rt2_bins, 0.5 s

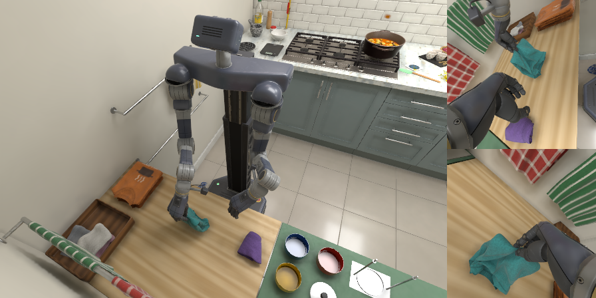R 513 4 935, -6 0 -100, 100 -2 -6, 0, tips 15 41 125, 26 52 126, 1 50 127, -13 47 121, -28 49 109. L 379 219 953, 0 0 -100, -65 76 0, 27, tips 15 -26 124, 21 -68 125, 4 -68 125, -12 -68 122, -28 -71 109. Base. Camera 813 411 1899, -58 -33 -75, -44 90 -6

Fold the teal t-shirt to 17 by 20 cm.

0 150 128 149 127 106 129 255 128 128 128 128 128 128 128 128 128 128 128 128 128 128 128 128 128 128 128 128 128 183 128 128 128 128 128 128 128 128 128 128 128 128 128 128 128 128 128 128
